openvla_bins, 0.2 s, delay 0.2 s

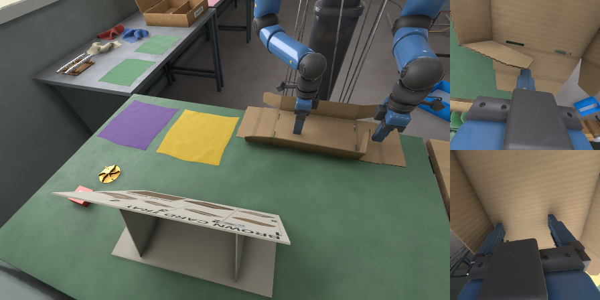R 281 -107 794, 9 63 77, -33 75 -58, 93. L 495 -41 677, 9 64 77, 32 -75 58, 0. Base. Camera 578, -9 -64 -76

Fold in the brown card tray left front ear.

128 128 128 128 128 128 255 136 99 135 128 128 128 0 128 128 128
